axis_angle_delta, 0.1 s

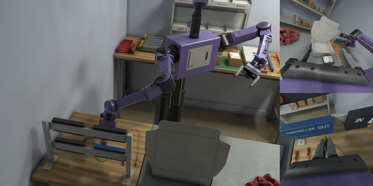R 281 -750 117, 57 -52 -64, -67 -74 0, 12. L 460 53 397, 31 -92 -25, -87 -38 32, 94. Base. Camera 1415 -1247 1222, -72 45 -53, 51 86 4

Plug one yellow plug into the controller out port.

right position: 0.3 -0.3 0.0; gripper: 0.0
left position: 0.0 0.0 0.0
base: 0.0 0.0 0.0
